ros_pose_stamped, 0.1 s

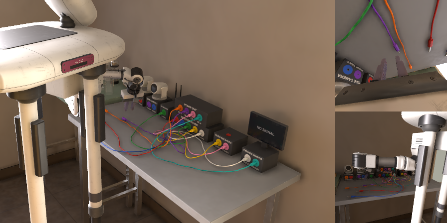R 734 136 921, 19 32 -93, -86 51 0, 26. Base. Camera -817 -965 1729, 80 45 -40, 51 -86 6
pose: {position: {x: 0.7340, y: 0.1362, z: 0.9208}, orientation: {x: -0.485, y: 0.853, z: 0.094, w: 0.165}}
gripper: {position: 0.0256}
base: {forward: 0.0000, left: 0.0000, turn_left: 0.000}

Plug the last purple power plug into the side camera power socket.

pose: {position: {x: 0.7239, y: 0.1452, z: 0.9078}, orientation: {x: -0.550, y: 0.813, z: 0.111, w: 0.157}}
